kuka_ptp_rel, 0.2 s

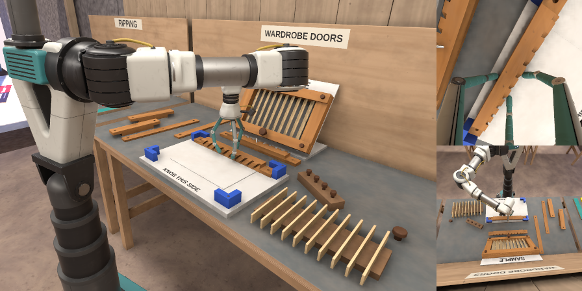R joints 94 46 -104 91 -91 76 60, 551 -190 42, 1 0 -100, -97 25 -1, 65, tips 0 -36 200, 35 20 200, -35 20 200. Torso joints 322. Base. Camera -351 -692 549, 77 47 -42, 53 -85 0

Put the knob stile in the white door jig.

PTP_REL {A1 0.86, A2 0.32, A3 0.37, A4 0.50, A5 0.51, A6 0.97, A7 0.04}
GRIP(66.8)
SET_thumb({thumb_x 0.0, thumb_y -4.3, thumb_z 0.0})
